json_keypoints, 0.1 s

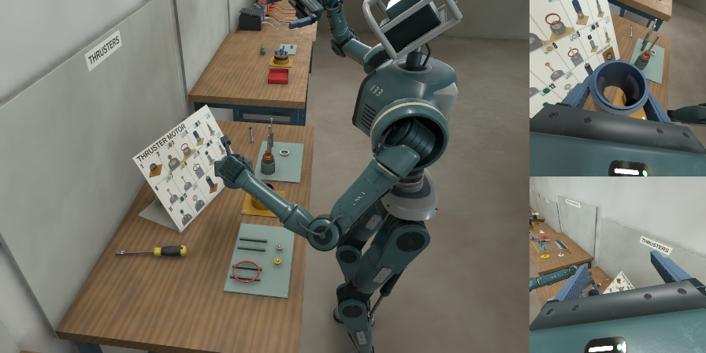R 406 -164 654, 73 68 -7, 65 -64 41, 110. L 526 58 226, 15 -82 -56, -98 -18 1, 83. Base. Camera 290 1103 990, 10 -79 -60, -99 -13 0
{"right": {"points": [319.2, -246.1, 662.9, 364.3, -122.1, 627.8, 448.3, -205.8, 681.1]}, "left": {"points": [508.2, 155.9, 292.4, 475.8, 48.3, 226.0, 576.5, 67.1, 225.5]}, "base": [0.0, 0.0, 0.000]}

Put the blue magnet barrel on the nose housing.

{"right": {"points": [318.4, -246.4, 662.9, 363.5, -122.4, 627.9, 447.5, -206.1, 681.2]}, "left": {"points": [494.1, 119.9, 280.4, 450.2, 18.2, 214.9, 542.7, 20.8, 214.4]}, "base": [0.1, -0.1, 0.000]}
